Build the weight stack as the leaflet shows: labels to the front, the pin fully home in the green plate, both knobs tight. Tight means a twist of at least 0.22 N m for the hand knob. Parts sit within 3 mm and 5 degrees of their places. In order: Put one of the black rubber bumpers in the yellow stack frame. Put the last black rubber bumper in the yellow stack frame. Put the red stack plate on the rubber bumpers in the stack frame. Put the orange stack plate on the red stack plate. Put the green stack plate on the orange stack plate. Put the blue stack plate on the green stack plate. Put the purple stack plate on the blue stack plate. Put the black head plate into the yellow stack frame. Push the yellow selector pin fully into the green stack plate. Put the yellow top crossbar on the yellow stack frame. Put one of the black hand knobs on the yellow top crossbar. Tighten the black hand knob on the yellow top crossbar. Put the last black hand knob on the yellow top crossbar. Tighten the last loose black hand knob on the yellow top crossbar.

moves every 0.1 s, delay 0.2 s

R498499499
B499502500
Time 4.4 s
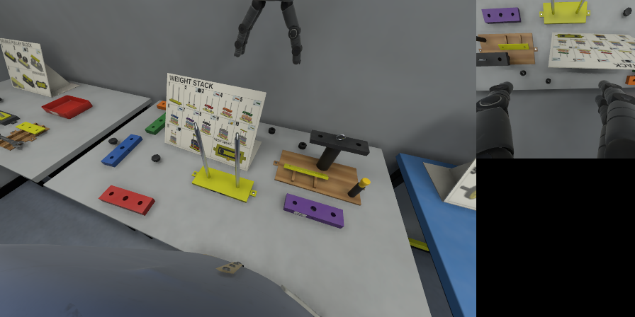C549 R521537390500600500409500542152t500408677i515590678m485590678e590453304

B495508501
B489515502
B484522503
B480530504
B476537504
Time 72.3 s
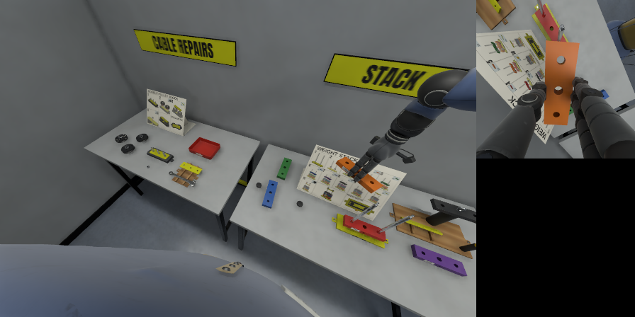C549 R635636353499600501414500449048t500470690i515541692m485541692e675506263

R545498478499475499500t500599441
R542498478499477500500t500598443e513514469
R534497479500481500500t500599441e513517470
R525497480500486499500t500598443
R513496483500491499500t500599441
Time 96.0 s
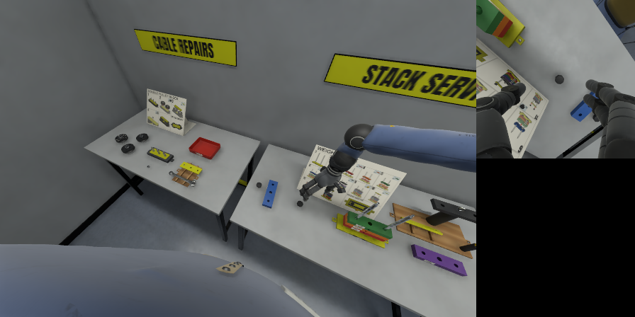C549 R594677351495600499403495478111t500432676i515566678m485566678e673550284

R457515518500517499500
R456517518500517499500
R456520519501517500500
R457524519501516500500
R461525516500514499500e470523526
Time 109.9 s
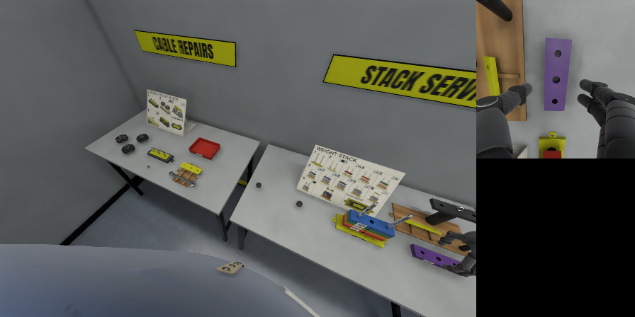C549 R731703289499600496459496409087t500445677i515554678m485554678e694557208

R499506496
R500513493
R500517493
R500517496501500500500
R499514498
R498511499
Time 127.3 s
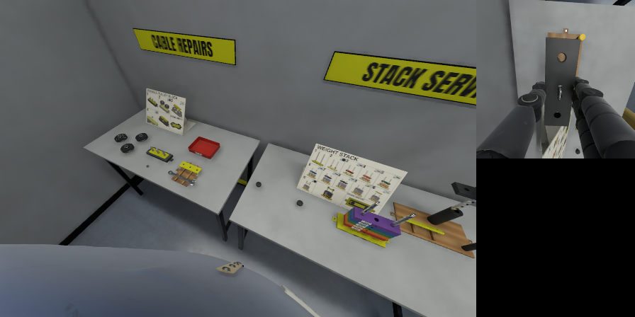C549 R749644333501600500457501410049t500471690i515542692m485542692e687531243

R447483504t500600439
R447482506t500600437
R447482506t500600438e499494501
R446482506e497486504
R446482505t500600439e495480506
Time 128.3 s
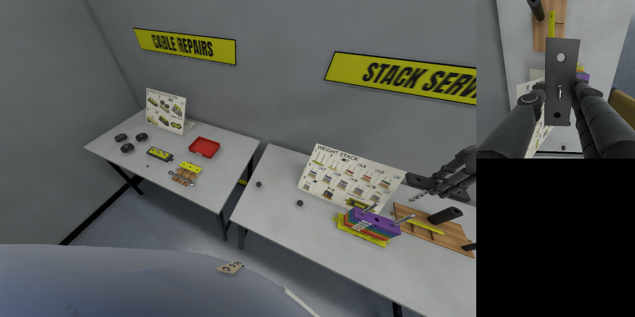C549 R692631337501600500457501410049t500471690i515542692m485542692e689520230

R452503479t500600438
R457508477499499501500e503506489
R465512479e502507494
R476513485t500601437e502509497
R487513492t500600438e502508498
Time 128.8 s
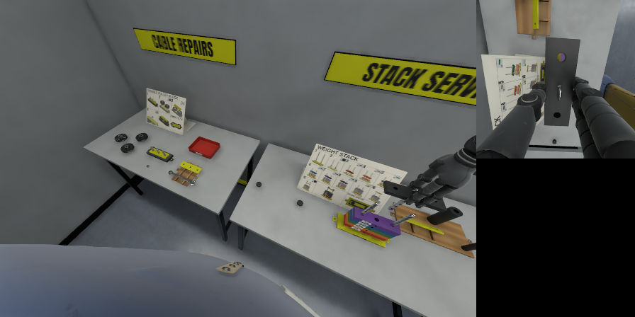C549 R666634327501600500457501410049t500471690i515542692m485542692e690522225

R494510497
R498504499
R498498499t500601437
Rt500600439
Rt500600438
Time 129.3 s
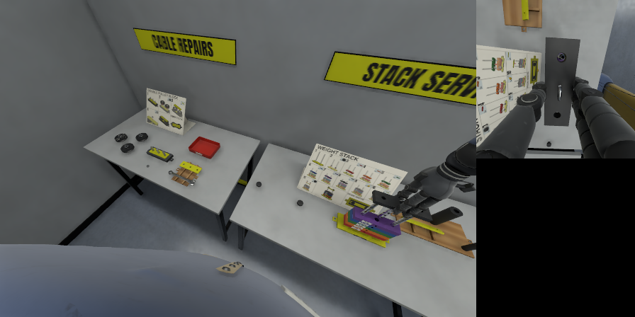C549 R660643323500600500458500409049t500471690i515542692m485542692e691525225

hold
hold
R498500499t500600439
R498505499500501500500t500600438
R498506498
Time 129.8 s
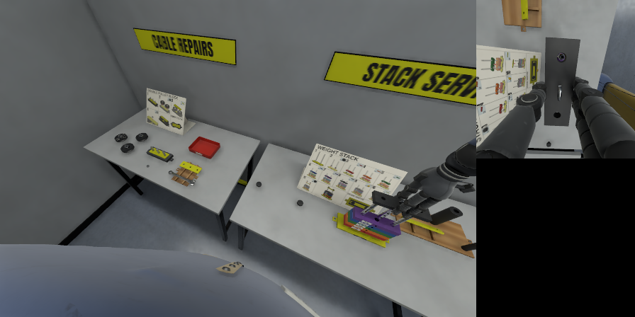C549 R660643323500600500458500409049t500471690i515542692m485542692e691526225

R499505499
R498505499t500600439
R498504500t500600438
R498500500
hold
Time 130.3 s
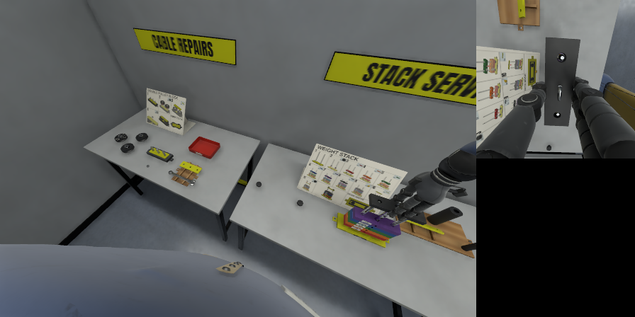C549 R659650322500600500457499410049t500471690i515542692m485542692e691529226

Rt500600439
Rt500601437
R499495500t500600438
R499501500
R499511500
R499522500t500601437e501509505
R499532500t500600438e501511507
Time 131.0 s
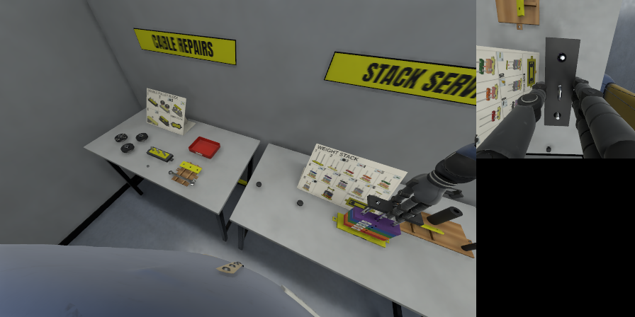C549 R659653322500600500457500410049t500471690i515542692m485542692e691530227

R499531501t500601437
R499527501t500600439
R498518500t500600438
R499512500e502515498
R499505500e502515496
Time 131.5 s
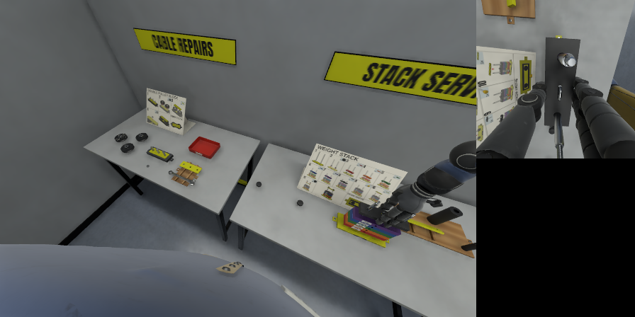C549 R659670322500600499457499410049t500471690i515542692m485542692e692537232

R499502500e502511495
Re501508497
hold
hold
hold
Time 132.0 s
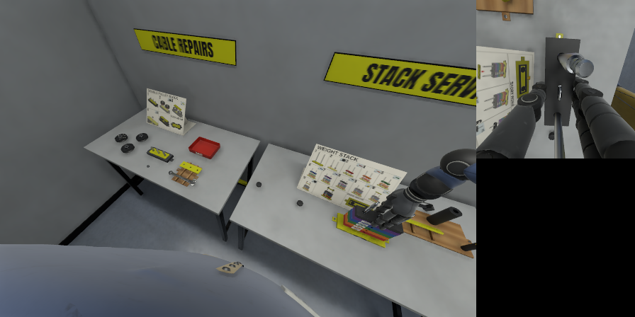C549 R660677322500600500457499410049t500471690i515542692m485542692e692544231

Rt500567477i500479499m500485500
Rt500531494i500499499m500502499
R498496500t500494500i500520496m500525495
Rt500447494i500535489m500530491
Rt500437490i500538488m500533490
Rt500450489m500521493
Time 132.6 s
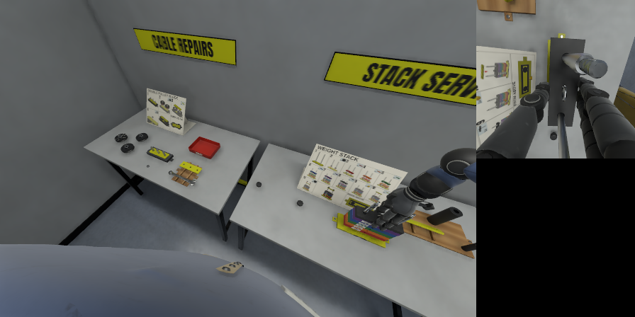C549 R660677323500600500457500410053t500477690i515552690m485553690e692544231

Rt500473491m500515494
Rt500486494
Ri500502499
R498493499t500506498i500493499m500494498
R498483499t500512499i500489499m500489499
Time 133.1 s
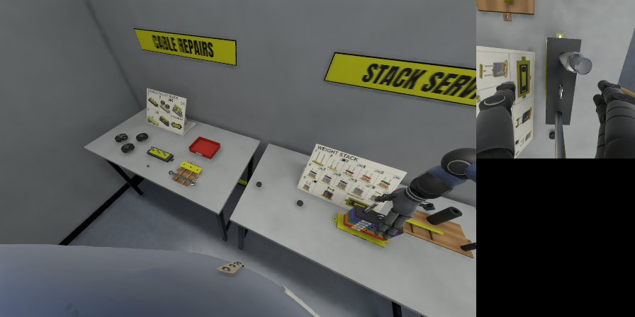C549 R660676323500600500457500410152t500410678i515590679m485588679e693544231

R499471499t500512499i500490499m500490499
R500459499500502500500t500510500i500489500m500489500e500485490
R503452497500508500500t500508500i500488500m500488500e500480485
R508450496500514500500t500506500i500488500m500488500
R516455494500520500500t500506500i500489500m500488500
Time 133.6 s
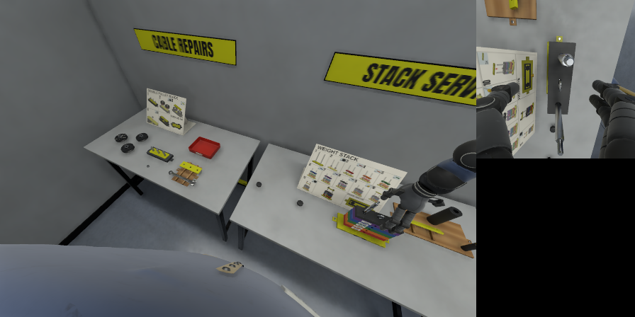C549 R660665322500600500456500410132t500422676i515577678m485577678e693539228

R526463490500525500500t500506500i500488500m500488500
R536474487500528500500t500507500i500488500m500488500e500492474
R544484485500529500500t500508500i500488500m500488500e499490476
R548490485500529500500t500509500i500488500m500488500e500498477
R549495485500527499500t500509500i500488500m500488500e500503482
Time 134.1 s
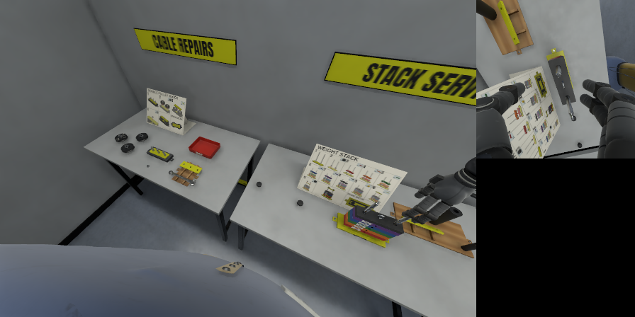C549 R673643318500600502424501435103t500432677i515558678m485557678e693532214

R550500485499525499500t500510500i500488500m500488500
R551502486499524499500t500510500i500488500m500489500
R550504487500522499500t500510500i500495500m500495500
R550506487500521499500t500512500i500495500m500496500
R550509487499522498500t500512500i500498500e501505503
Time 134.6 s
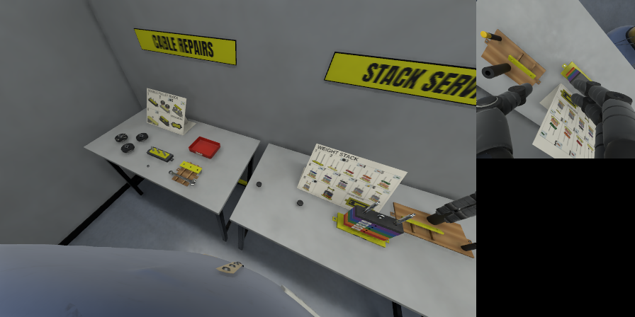C549 R701642311500600501402500482070t500447677i515540678m485540678e693533204

R550510488499522498500t500501500i500498500e501504508
R549512489500521498500t500506499i500493499m500492499e501505510
R549514490500522498500t500502500i500499500m500499500e501506513
R549515491500523498500t500509499i500495499m500495499
R548518491500523499500t500503500i500503500m500503500
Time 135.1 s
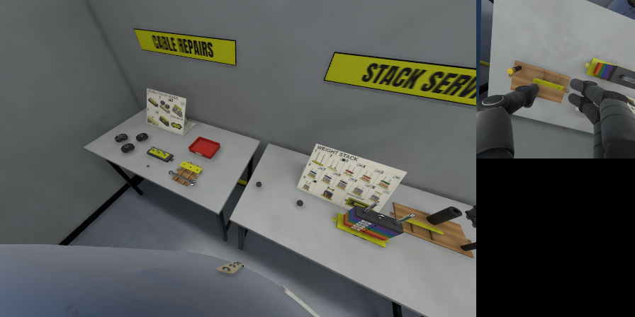C549 R730648304500600501403500524054t500458677i515535678m485535678e693536205

R546522493500523499500
R544525494500524498500
R541530496500525498500
R537535497500524498500
R528537499500521498500
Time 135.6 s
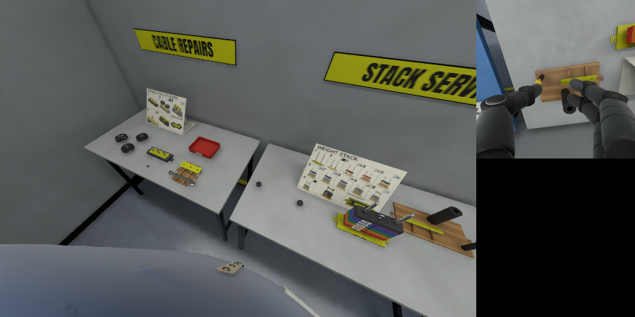C549 R757660300499600500423500564048t500464676i515535678m485535678e693542217

R517537500500516499500
R508532501500510499500
R502523500
R499513500501501498500
hold
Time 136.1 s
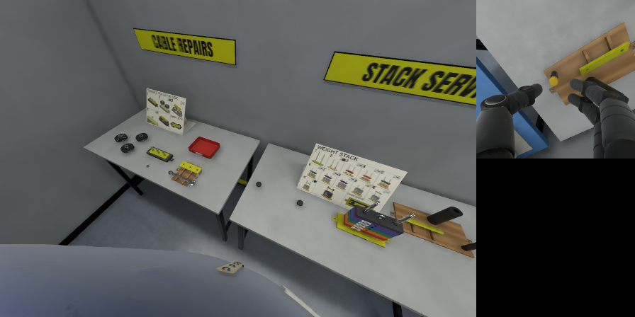C549 R772680300499600499451500587049t500464676i515535678m485535678e691556234

R497499499
hold
hold
hold
R498498499
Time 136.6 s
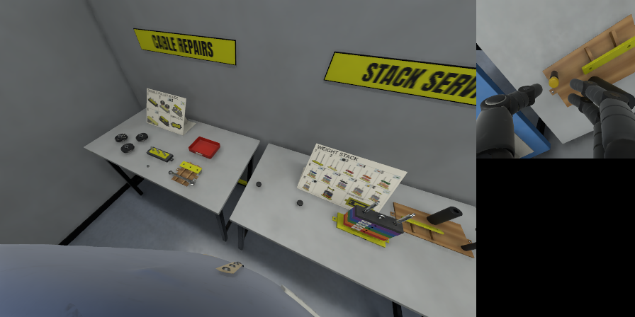C549 R772684300500600500452500588049t500464676i515535678m485535678e692558234

R498499498t500503500i500497500m500497500
R499504497t500504500i500496500m500496500
R499510495t500504500i500496500m500496500
R499514495t500504500i500496500m500496500
R499514496t500504500i500496500m500496500
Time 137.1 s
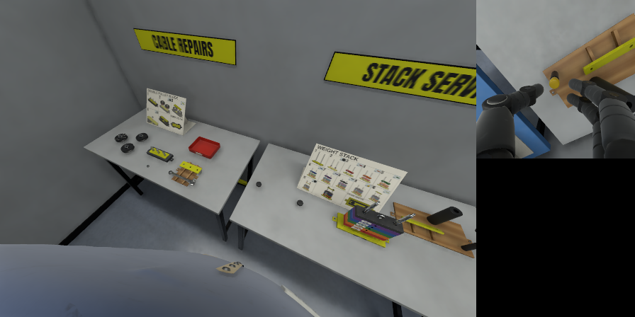C549 R773686299500600500451500587043t500467676i515532678m485532678e692559234

R498513497t500504500i500496500m500496500
R498509499500500500500t500504500i500496500m500496500
R497504499t500504500i500496500m500496500
Rt500504500i500496500m500496500
Rt500504500i500496500m500496500
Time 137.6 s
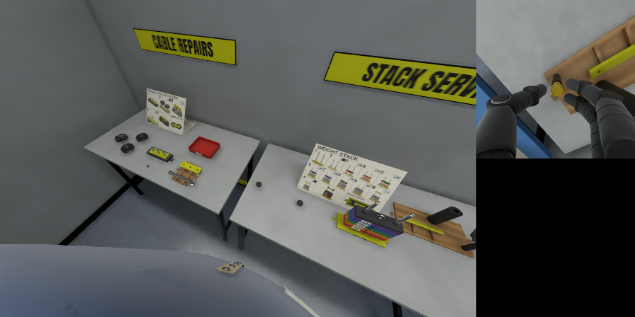C549 R773694298500600500452500587031t500473676i515527678m485526678e691564236

Rt500504500i500496500m500496500
Rt500504500i500496500m500496500
Rt500504500i500496500m500496500
Rt500504500i500496500m500496500
Rt500504500i500496500m500496500
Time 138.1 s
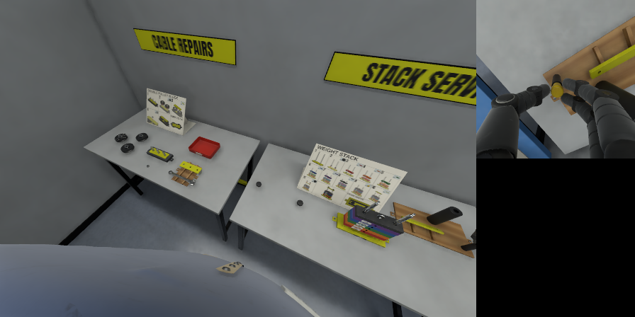C549 R773694298500600500452500587019t500479676i515521678m485521678e691564236

Rt500501500i500496500m500496500
Rt500498500i500496500m500501500
Rt500506498i500496499m500496499
Rt500515494i500492496m500490496
R498498499
Rt500512496
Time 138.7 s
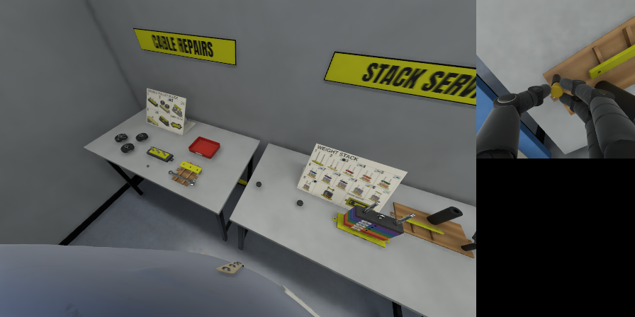C549 R773694298500600500452500587014t500481676i515516678m485518678e691564236

Rt500512495i500492497
hold
hold
R498489499m500490496
R498479499
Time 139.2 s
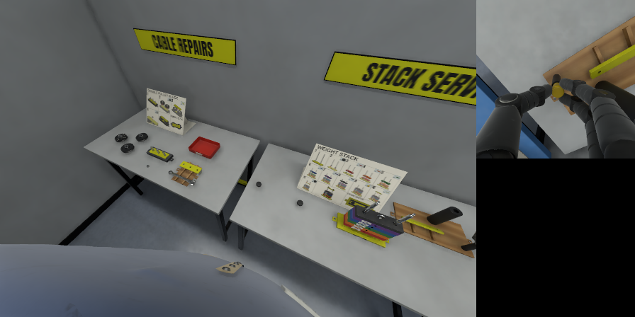C549 R773694298500600500452500587010t500484676i515516677m485517678e691564236

R498471499
R497467499
R497468499e500488506
R495473500501502500500t500512495i500491497m500489496e501490502
R488484503504506499500t500513494i500490496e503496484
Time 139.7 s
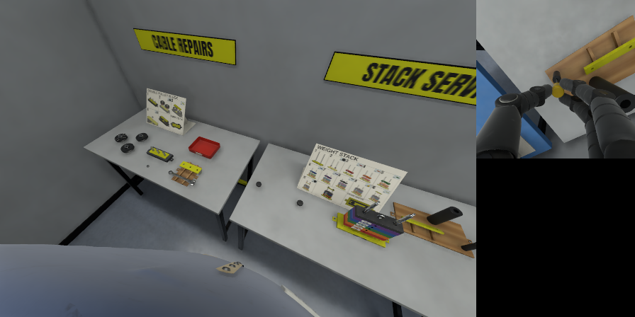C549 R773682298501600500452500587010t500484676i515516677m485517678e692558231

R480495506508511499500e502501467
R472501507512515498500t500514494i500489496m500488495
R467502507515518498500t500517492i500487495m500485494
R463505506517520499500
R460507505519522500500
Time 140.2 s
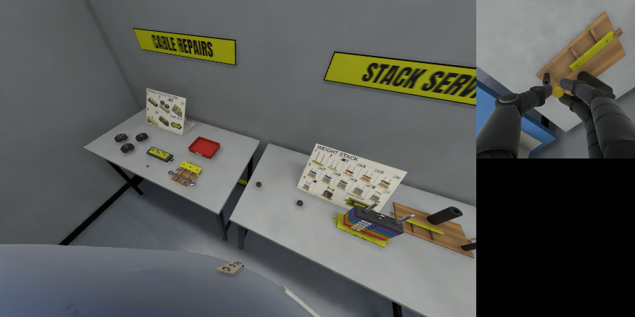C549 R763677301505599513469489594010t500484675i515516677m485517677e694553212

R459509502520522501500
R459510499521522503500
R459511496521522504500
R459512493521521505500
R459513490522520506500
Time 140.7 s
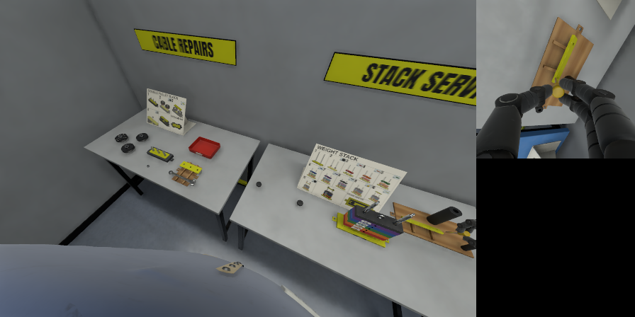C549 R743682304515590542510457590010t500484675i515516677m485517677e690558179

R458514488522520507500
R457514485523520508500
R457514484523519509500
R456515481523517510500
R455515480523516511500
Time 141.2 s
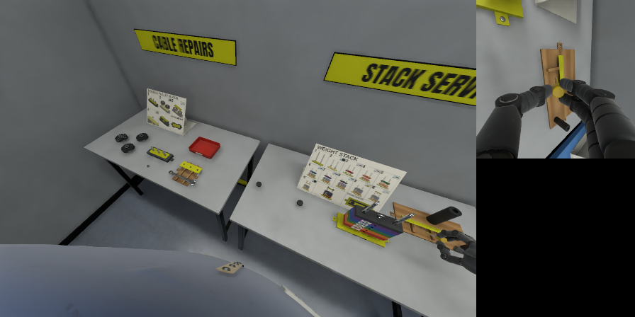C549 R721690299526571565547432556010t500484675i515516677m485517677e684558160

R455514479523516511500
R455514480523515511500
R453513479523513512500e508528527
R451512480523512513500
R451509483523511513500
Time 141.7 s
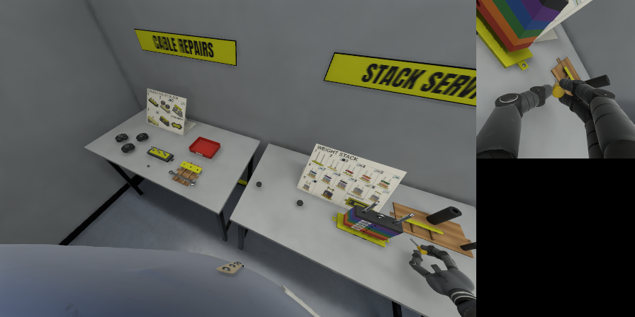C549 R697698289535548580574433508010t500484675i515516677m485517677e684563160

R449509483523509514500
R459505488519507510500
R474503494512504505500e498535523
R484501498507502503500
R486500500506502503500
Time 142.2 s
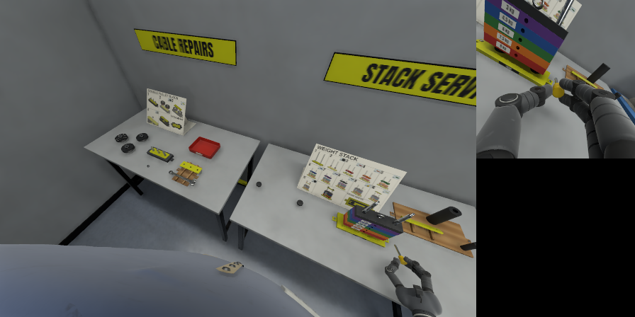C549 R674701280540527588586456474010t500484675i515516677m485517677e686584175

R486500499506502503500
R486499499506501503500e496516503
R486499498505501503500e494515496
R486499499505502503500e491517489
R485499500506502503500e490518486
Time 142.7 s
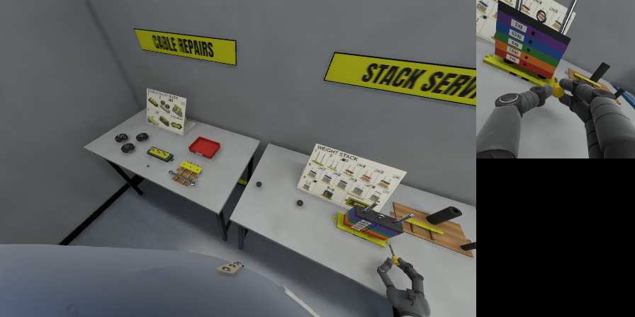C549 R667702280541520589588465468010t500484675i515516677m485517677e684593180

R484499500506501504500e489518485
R483498502507500504500e489517485
R482497503507501504500e488518486
R482497503507501505500e487518486
R482497504507501505500e487518487
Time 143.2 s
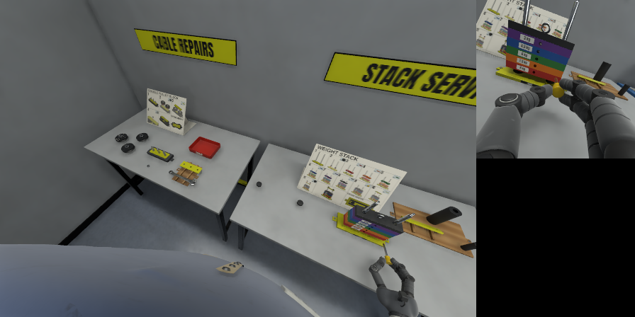C549 R659701281542513590589476462010t500484675i515516677m485517677e679603173

R480497506507501505500e486520488
R474495512510500507500e483527490
R472493518511500507500e481530492
R480494520509500505500e483524494
R491495518506500503500e488515496
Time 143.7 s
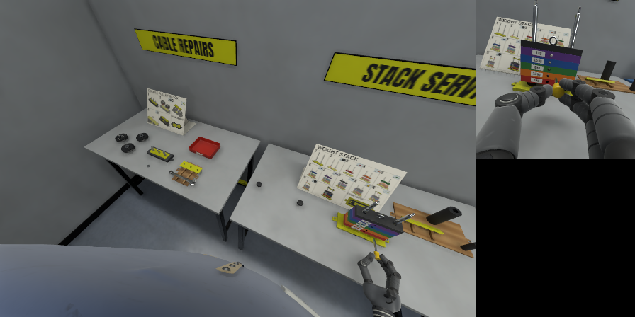C549 R648699285542504591591493458010t500484675i515516677m485517677e671615166

R499497514e494507497
R502499510500500501500e498502497
R502499505
hold
hold
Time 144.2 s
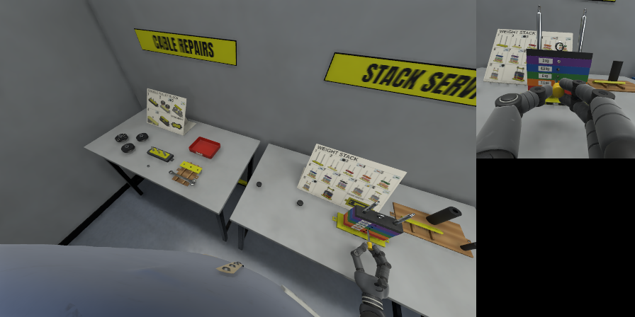C549 R645698294543500590590500457010t500484675i515516677m485517677e665624164

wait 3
Rt500516493m500484493
R499499500
hold
hold
R499498500
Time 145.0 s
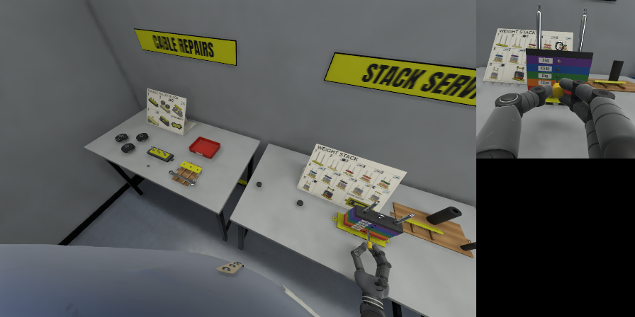C549 R646699294542500591591500458009t500484675i515516677m485517677e665624164

R500498502500501499500
R501497503500503499500
R501497504500504500500e494507498
R501497504500503500500e494506496
R501498504e497503497
R501498505e499501499
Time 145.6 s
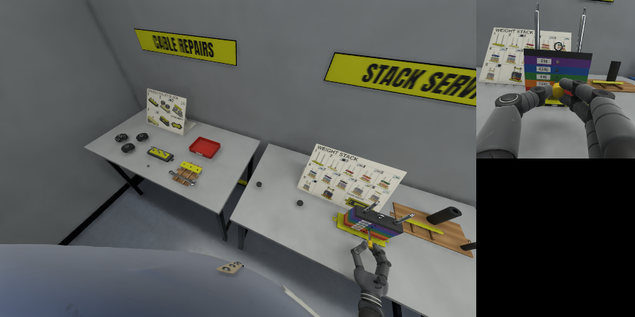C549 R646698295546500589589500454009t500484675i515516677m485517677e664626164

R501499504e499501499
R501498505e499501499
R501498505e499501499
R501499504e499500499
R501499504e499500499
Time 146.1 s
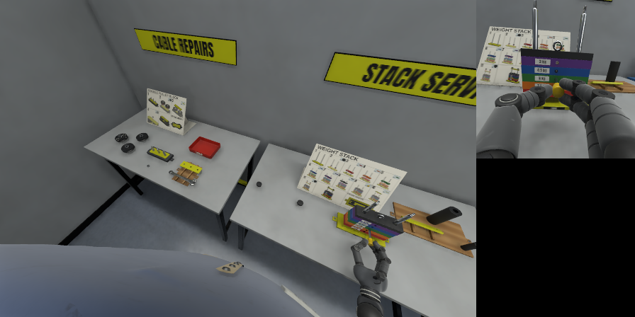C549 R648698298547500588588500453009t500484675i515516677m485517677e662627163

R501498504e498501499
R501498504e499501499
R501498505e499501499
R501498505e499500499
R502498504e499500499
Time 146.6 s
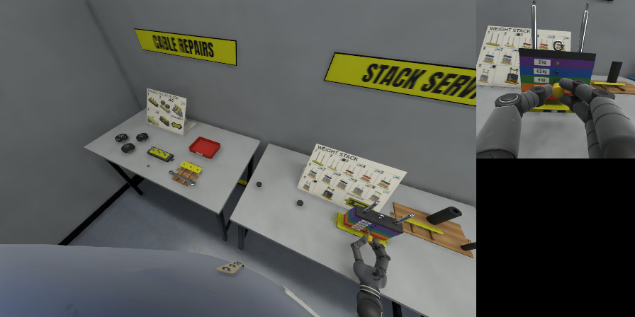C549 R649698300547500588588500453009t500484675i515516677m485517677e661628163

R502499504e499501499
R501499504e498501499
R501498504e498501499
R501498505e499501499
R501499505e498502499
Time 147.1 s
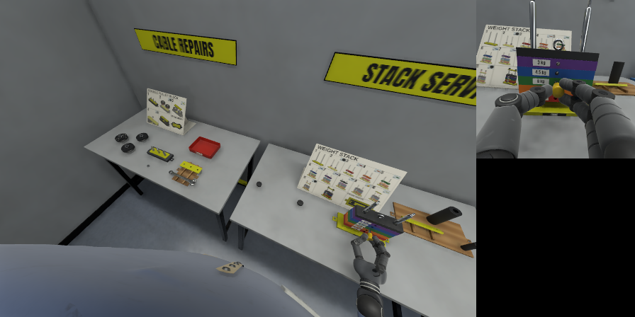C549 R651698303547500588588500453009t500484675i515516677m485517677e660629162

R501498505
R501498505
R501498505
R501498504
R501499504
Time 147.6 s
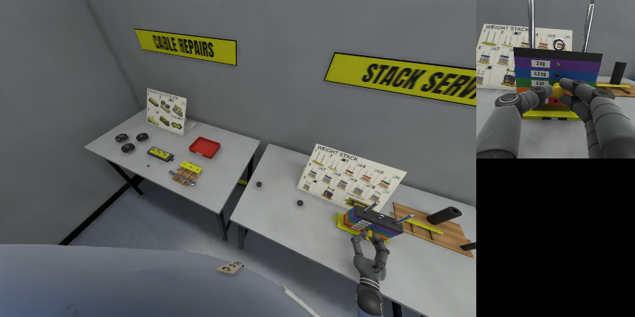C549 R652698306547500588588500453009t500484675i515516677m485517677e660630162

R501499504
R501499504
R501499505
R501499506
R502499507
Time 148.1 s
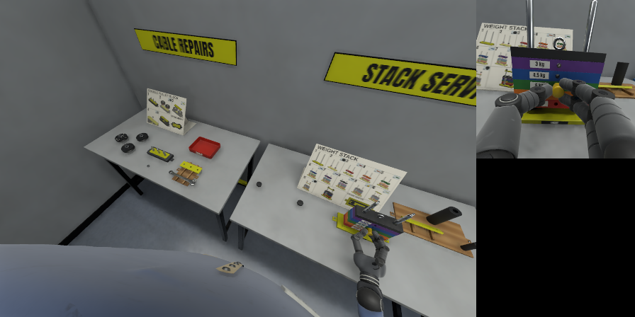C549 R653698309547500588588500453009t500484675i515516677m485516677e660631163

R499499500
Rm500486495
hold
hold
hold
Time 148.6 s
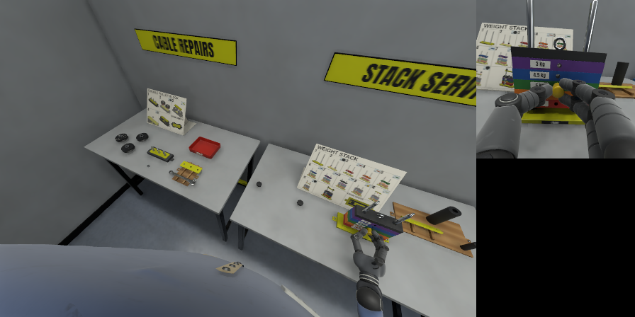C549 R653698309547500588588500453009t500484675i515516677m485517677e660631163

hold
R499499500
hold
R499498500
hold
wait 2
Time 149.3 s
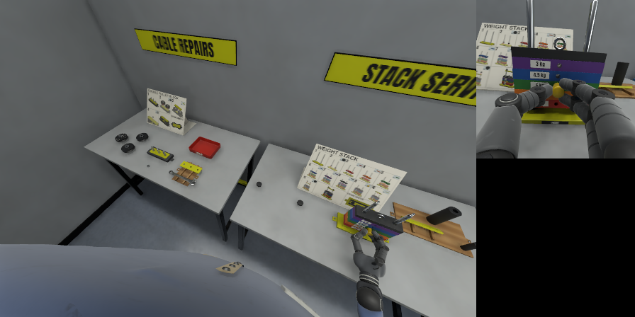C549 R653698309547500588588500453009t500484675i515516677m485517677e660631163

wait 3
Rt500510496i500493497m500491497
Rt500502500i500499500m500498500
Rt500499500i500501500m500501500
Rt500498500i500502500m500502500
Rt500497500i500503500m500503500
Rt500493500i500506500m500506500
Rt500482500i500517500m500517500
Rt500480501i500519501m500519500
Rm500514500
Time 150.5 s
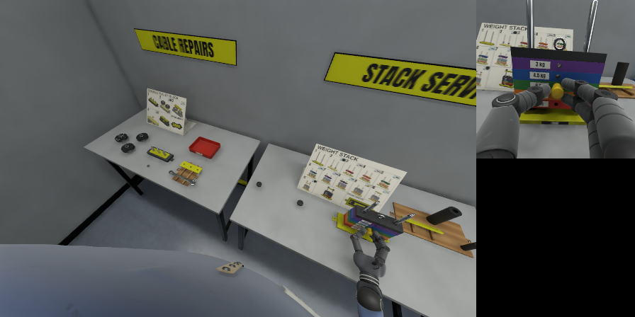C549 R653698309547500588588500453022t500477676i515521677m485523678e660631163

hold
Ri500503500
hold
R497499497
R494499491
R492498485
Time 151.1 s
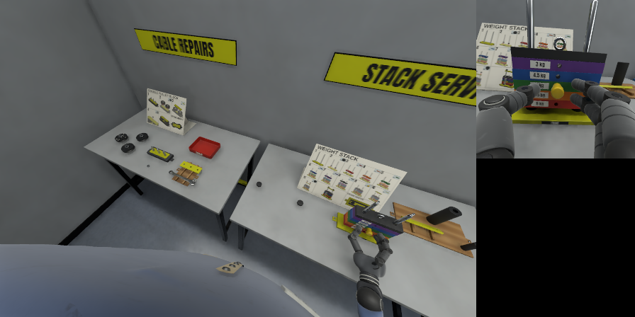C549 R653698309547500588588500453057t500460677i515539678m485539678e660631163

R491498483
R494499482498500500500e499492486
R504500481493500499500
R516500481488499499500
R527501481482498499500
